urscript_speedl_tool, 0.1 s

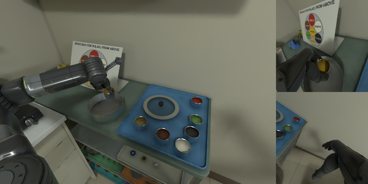R 392 265 120, 0 100 0, 56 0 83, 96, tips 15 -12 123, 21 106 124, 4 106 125, -13 107 122, -28 104 102. L -162 384 526, 22 96 15, 56 0 -83, 34, tips 15 -12 125, 15 -77 125, 6 -45 63, -10 -42 56, -22 -41 51. Base. Camera 498, -1 60 80, 100 2 0

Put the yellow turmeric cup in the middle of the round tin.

speedl(in_tool([0.000, -0.005, -0.002, 0.00, 0.00, 0.00]), a=5) # right
rq_move(0) # right
set_thumb([0.000, 0.000, 0.000]) # right
set_index([0.000, 0.000, 0.000]) # right
set_middle([0.000, 0.000, 0.000]) # right
set_ring([0.000, 0.000, 0.000]) # right
set_little([0.000, 0.000, 0.000]) # right
speedl(in_tool([-0.089, -0.002, 0.019, 0.00, 0.00, 0.00]), a=5) # left
rq_move(205) # left
set_thumb([0.000, 0.000, 0.000]) # left
set_index([0.000, 0.000, 0.000]) # left
set_middle([0.000, 0.000, 0.000]) # left
set_ring([0.000, 0.000, 0.000]) # left
set_little([0.000, 0.000, 0.000]) # left
set_base([0.000, 0.000, 0.00])
